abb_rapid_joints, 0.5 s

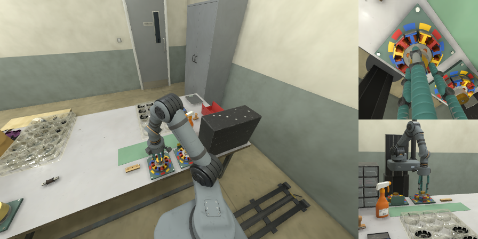R joints 20 -48 36 119 -9 29 -67, 500 96 75, 1 -1 -100, 100 -3 1, 49. Torso joints 759. Base. Camera 19 138 821, 71 -28 -64, -37 -93 0
MoveAbsJ [20.3,-48.0,35.8,118.9,-8.7,28.9,-66.8], vmax, fine, tool0;
g_MoveTo 49.3;
Set_torso [758.6];
Set_base [0.0,0.0,0.0];

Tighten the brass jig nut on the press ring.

MoveAbsJ [22.1,-50.3,36.5,117.3,-8.9,30.3,-107.8], vmax, fine, tool0;
g_MoveTo 9.4;
Set_base [0.0,-0.1,0.0];
